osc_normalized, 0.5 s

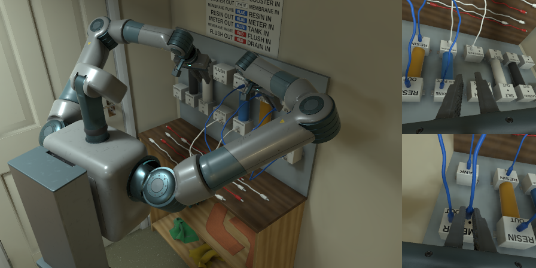R 648 -289 448, 60 -17 -78, 27 96 0, 15. L 608 15 502, 64 10 -76, -15 99 0, 24. Base. Camera -459 -746 1042, 69 50 -52, 58 -81 -2

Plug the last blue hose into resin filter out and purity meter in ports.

[0.085, -0.010, -0.034, 0.000, 0.000, 0.000, 1.00, -0.028, 0.037, 0.002, 0.009, -0.007, 0.033, 0.62, 0.000, 0.000, 0.000]
